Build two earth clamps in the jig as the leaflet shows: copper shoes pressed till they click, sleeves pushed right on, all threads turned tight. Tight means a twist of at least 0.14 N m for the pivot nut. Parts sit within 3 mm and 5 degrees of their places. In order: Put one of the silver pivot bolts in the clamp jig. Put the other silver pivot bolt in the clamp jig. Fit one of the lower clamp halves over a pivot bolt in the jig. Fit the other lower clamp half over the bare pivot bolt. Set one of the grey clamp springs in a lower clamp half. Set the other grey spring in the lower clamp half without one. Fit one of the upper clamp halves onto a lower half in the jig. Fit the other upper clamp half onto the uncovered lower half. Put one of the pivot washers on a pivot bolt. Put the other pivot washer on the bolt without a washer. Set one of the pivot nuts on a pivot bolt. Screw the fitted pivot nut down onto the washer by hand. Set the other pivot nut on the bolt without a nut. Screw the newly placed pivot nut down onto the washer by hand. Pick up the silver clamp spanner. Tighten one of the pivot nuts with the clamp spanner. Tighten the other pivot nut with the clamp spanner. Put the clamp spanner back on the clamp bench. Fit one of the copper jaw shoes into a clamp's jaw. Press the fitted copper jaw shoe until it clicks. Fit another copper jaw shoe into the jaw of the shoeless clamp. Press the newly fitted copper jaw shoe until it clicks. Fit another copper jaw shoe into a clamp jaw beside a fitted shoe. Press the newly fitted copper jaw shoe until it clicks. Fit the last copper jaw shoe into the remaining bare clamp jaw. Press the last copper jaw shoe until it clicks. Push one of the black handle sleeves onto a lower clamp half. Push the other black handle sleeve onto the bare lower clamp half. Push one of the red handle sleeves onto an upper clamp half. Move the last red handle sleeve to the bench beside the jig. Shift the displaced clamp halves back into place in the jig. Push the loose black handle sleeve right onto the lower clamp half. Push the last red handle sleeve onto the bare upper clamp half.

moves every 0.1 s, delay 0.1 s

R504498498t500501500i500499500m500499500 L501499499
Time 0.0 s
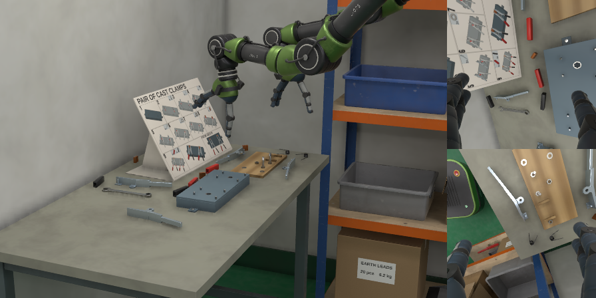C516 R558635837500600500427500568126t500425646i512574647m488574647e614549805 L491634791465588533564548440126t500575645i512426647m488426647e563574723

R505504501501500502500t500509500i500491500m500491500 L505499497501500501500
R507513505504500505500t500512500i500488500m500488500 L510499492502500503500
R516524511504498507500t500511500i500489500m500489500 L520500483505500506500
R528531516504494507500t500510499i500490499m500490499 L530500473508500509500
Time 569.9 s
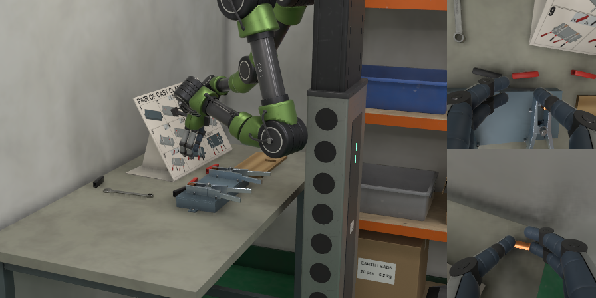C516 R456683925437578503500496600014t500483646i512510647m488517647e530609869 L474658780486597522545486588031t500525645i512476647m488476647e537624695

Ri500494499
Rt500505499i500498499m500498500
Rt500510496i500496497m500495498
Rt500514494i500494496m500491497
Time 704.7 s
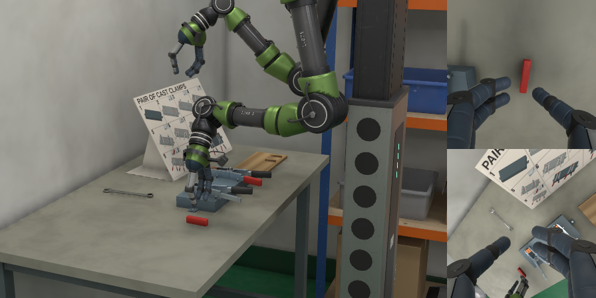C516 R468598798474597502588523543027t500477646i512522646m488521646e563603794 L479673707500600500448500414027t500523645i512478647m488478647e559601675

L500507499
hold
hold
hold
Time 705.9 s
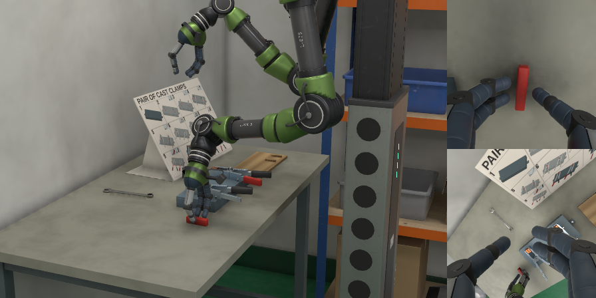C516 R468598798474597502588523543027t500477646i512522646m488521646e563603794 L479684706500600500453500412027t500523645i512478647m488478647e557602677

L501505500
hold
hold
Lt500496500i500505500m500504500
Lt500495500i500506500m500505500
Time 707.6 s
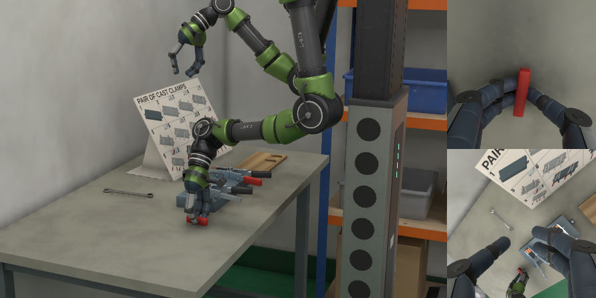C516 R468598798474597502588523543027t500477646i512522646m488521646e563603794 L479684706500600500453500412008t500513644i512488647m488487646e557602677

L501483500
L501482500
L501484500
L501490500
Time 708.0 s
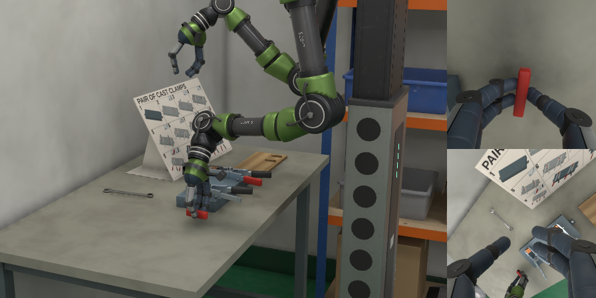C516 R468598798474597502588523543027t500477646i512522646m488521646e563603794 L479679707500600500453500412008t500513644i512488647m488487646e558602676

hold
hold
hold
L511488502
L524478506500501500500
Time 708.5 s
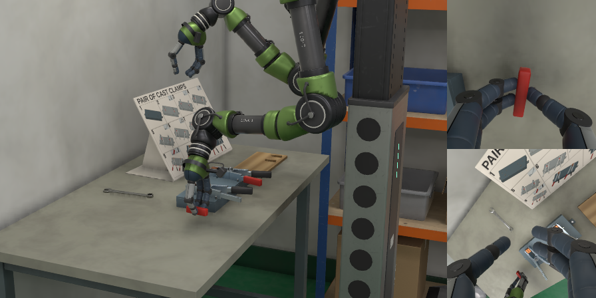C516 R468598798474597502588523543027t500477646i512522646m488521646e563603794 L480677707500600500453500412008t500513644i512488647m488487646e558602675

L545474512501503499500
L562478517502505498500
L572486519503506498500
L574493519504506498500
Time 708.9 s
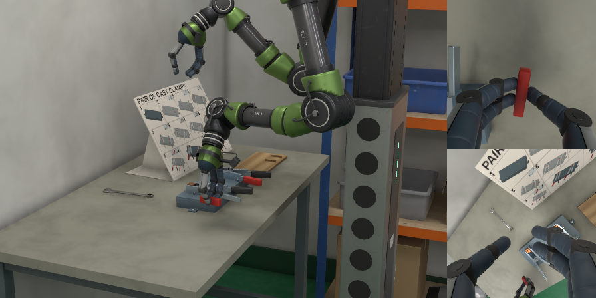C516 R468598798474597502588523543027t500477646i512522646m488521646e563603794 L495670711500600501450501414008t500513644i512488647m488487646e561597660

L566503516503506498500
L554512513503505497500
L536519509
L519521505
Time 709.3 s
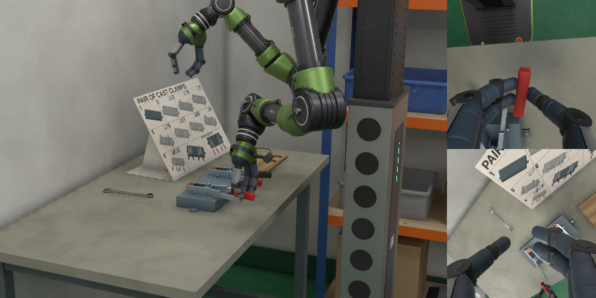C516 R468598797474597502588522543027t500477646i512522646m488521646e563603794 L516671716502600504444505417008t500513644i512488647m488487646e548595648

L508517502
hold
hold
hold
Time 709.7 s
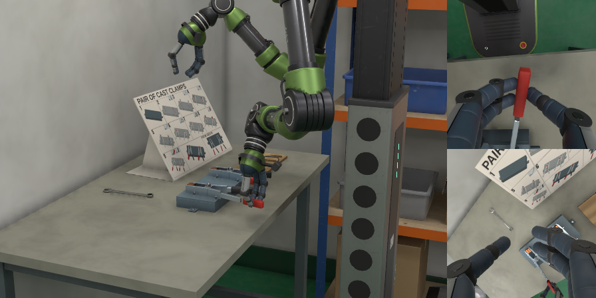C516 R468598798474597502588523543027t500477646i512522646m488521646e563603794 L519676717503600505444506417008t500513644i512488647m488487646e546595648

hold
L500500501499500500500
L499500502
L497500503499501500500
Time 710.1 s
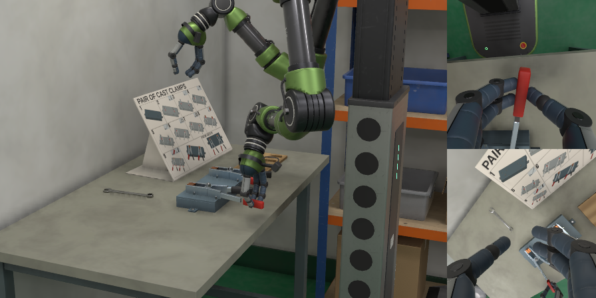C516 R468598797474597502588522543027t500477646i512522646m488521646e563603794 L519676717504600504444506417008t500513644i512488647m488487646e546595649

L496500503
L496499503
L497499503
hold
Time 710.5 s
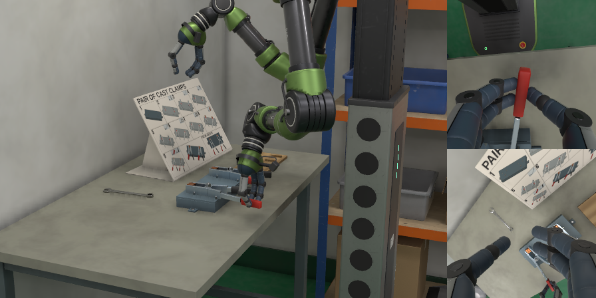C516 R468598798474597502588523543027t500477646i512522646m488521646e563603794 L517676718504600504443505418008t500513644i512488647m488487646e547596650

L498500502
L498500503
L497500503
hold
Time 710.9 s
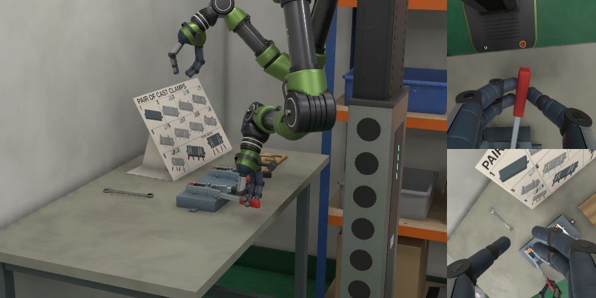C516 R468598798474597502588523543027t500477646i512522646m488521646e563603794 L516677719504600504443505418008t500513644i512488647m488487646e547596652

L499500501
hold
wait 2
L498499502
L494499505
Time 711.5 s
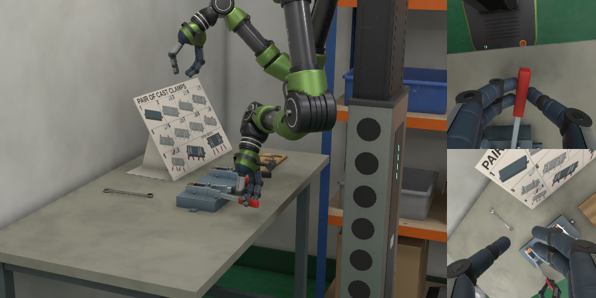C516 R468598798474597502588523543027t500477646i512522646m488521646e563603794 L516677719504600504443505418008t500513644i512488647m488487646e548597652

L487500510
L482500513
L478500516
L477500517
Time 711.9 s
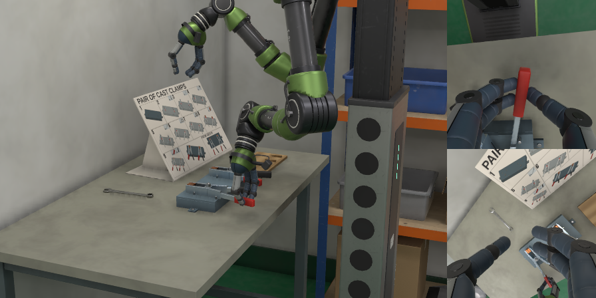C516 R468598798474597502588523543027t500477646i512522646m488521646e563603794 L511677722504600504443505418008t500513644i512488647m488487646e549599658

L481500514
L486500510
L492500506
L496500504t500482492i500518492m500516493
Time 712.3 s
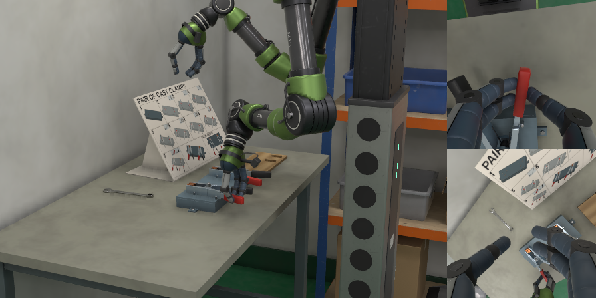C516 R468598798474597502588523543027t500477646i512522646m488521646e563603794 L505677727504600504443505418008t500513644i512488647m488487646e549601664

L498500502500501501500
hold
hold
hold
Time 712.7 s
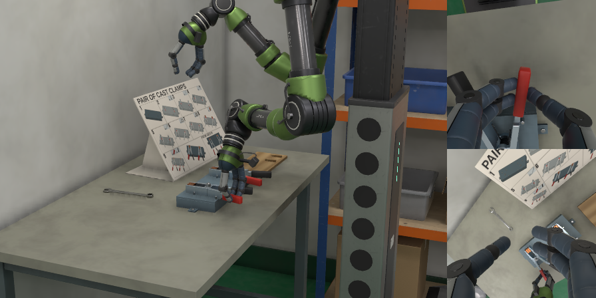C516 R468598797474597502588523543027t500477646i512522646m488521646e563603794 L504677727504600503442505418008t500513644i512488647m488487646e549601664

L500500502
L501500501t500486494i500514494m500512495
Lt500495498i500505498m500504498
Lt500501500i500499500m500499500
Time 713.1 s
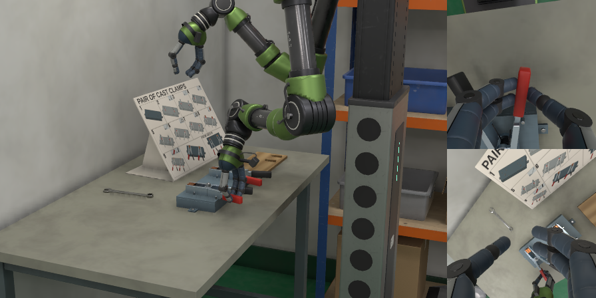C516 R468598797474597502588523543027t500477646i512522646m488521646e563603794 L504677727503600503442505418009t500513645i512488647m488487646e549601664

Lt500502500i500498500m500498500
Lt500503500i500497500m500497500
Lt500504500i500496500m500496500
Lt500508500i500492500m500493500
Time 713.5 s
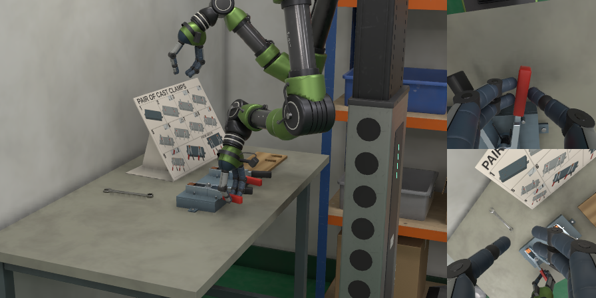C516 R468598798474597502588523543027t500477646i512522646m488521646e563603794 L504677728503600504442505418015t500517645i512485647m488484646e549601664

Lt500506501
L501499499
hold
L501498500
L501492500
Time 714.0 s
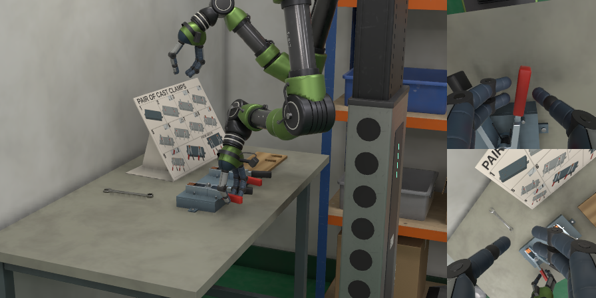C516 R468598798474597502588523543027t500477646i512522646m488521646e563603794 L504677728503600504442505418028t500523646i512478647m488478646e549601664

L502484498
L504470491
L507459482t500504500i500496500m500496501
L511452469t500512500i500488500m500488501
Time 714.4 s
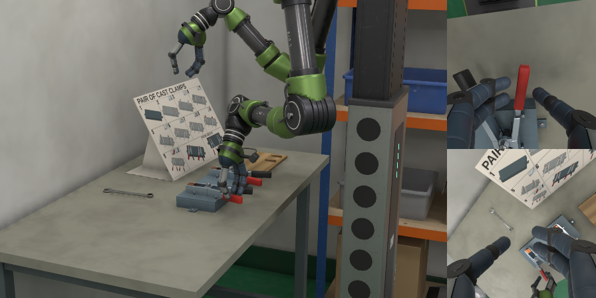C516 R468598798474597502588523543027t500477646i512522646m488521646e563603794 L505670726503600504442505418028t500523646i512478647m488478646e550600660

L514453460t500516500i500485500m500485500
L514462462
L512473470
L507485483m500497500
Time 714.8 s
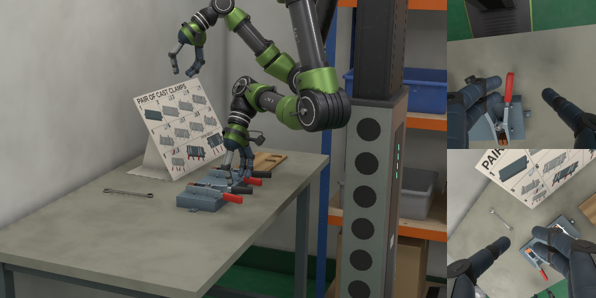C516 R468598797474597502588523543027t500477646i512522646m488521646e563603794 L509655714503600504442505418057t500538646i512464647m488464647e558593649

hold
L501498498
Li500499500
hold
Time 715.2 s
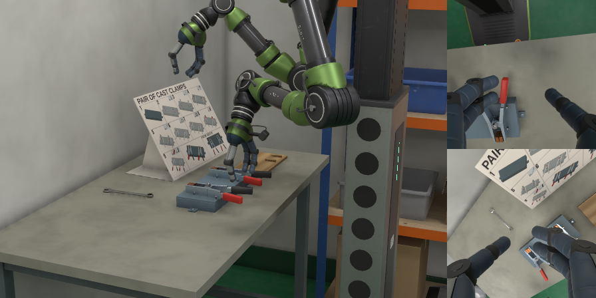C516 R468598798474597502588523543027t500477646i512522646m488521646e563603794 L509653711503600504442505418060t500539646i512463647m488462647e559592648

hold
hold
hold
hold
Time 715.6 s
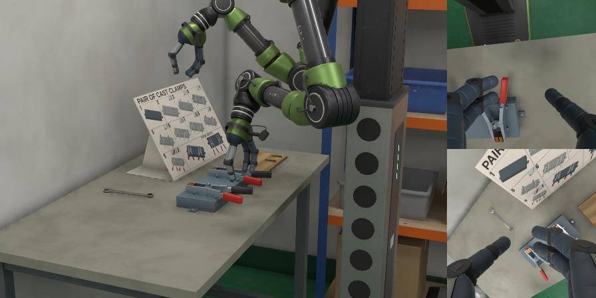C516 R468598797474597502588523543027t500477646i512522646m488521646e563603794 L509653711503600504442505418060t500539646i512462647m488462647e559592648

hold
hold
hold
hold
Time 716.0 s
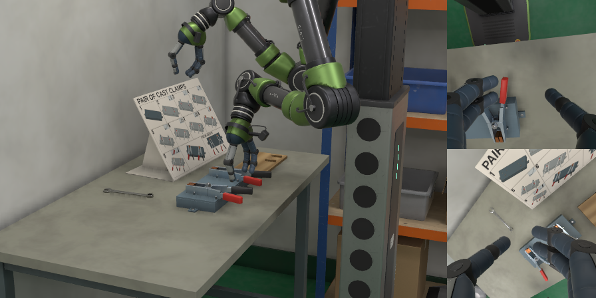C516 R468598798474597502588523543027t500477646i512522646m488521646e563603794 L509653711503600504442505418060t500539646i512462647m488462647e559592648

done
